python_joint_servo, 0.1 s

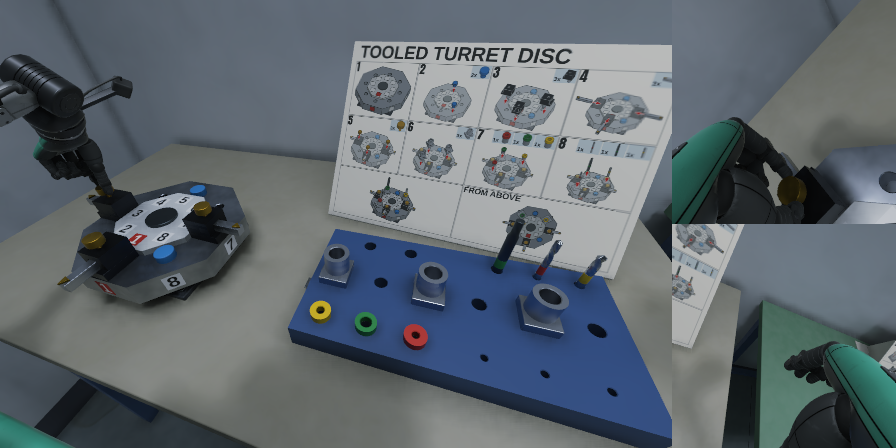R joints 115 87 -56 118 84 -112 48, 372 -401 306, 0 1 -100, 90 -43 0, 96, tips 15 -12 123, 21 106 124, 4 106 125, -13 107 122, -28 104 102. L joints 117 86 -100 88 55 -88 75, 472 624 103, 0 0 -100, -27 -96 0, 13, tips 14 -26 124, 16 -63 126, 7 -44 68, -10 -42 61, -22 -41 56. Torso joints 220. Base. Head 17 32. Camera 153 26 385, 72 25 -64, 29 -96 -5
right.servo_j([2.015, 1.525, -0.978, 2.064, 1.465, -1.956, 0.842])
right.gripper.move(0.096)
right.move_thumb(0.015, -0.012, 0.123)
right.move_index(0.021, 0.106, 0.124)
right.move_middle(0.004, 0.106, 0.125)
right.move_ring(-0.013, 0.107, 0.122)
right.move_little(-0.028, 0.104, 0.102)
left.servo_j([2.041, 1.495, -1.753, 1.533, 0.964, -1.541, 1.306])
left.gripper.move(0.013)
left.move_thumb(0.014, -0.026, 0.124)
left.move_index(0.016, -0.063, 0.126)
left.move_middle(0.007, -0.044, 0.068)
left.move_ring(-0.010, -0.042, 0.061)
left.move_little(-0.022, -0.041, 0.056)
torso.move(0.220)
base.move(0.000, 0.000, 0.000)
head.move(0.300, 0.555)

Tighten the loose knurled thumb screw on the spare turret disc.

left.servo_j([2.041, 1.495, -1.754, 1.532, 0.965, -1.540, 1.305])
left.gripper.move(0.000)
left.move_thumb(0.011, -0.040, 0.122)
left.move_index(0.019, -0.051, 0.122)
left.move_middle(0.007, -0.045, 0.068)
left.move_little(-0.021, -0.041, 0.056)
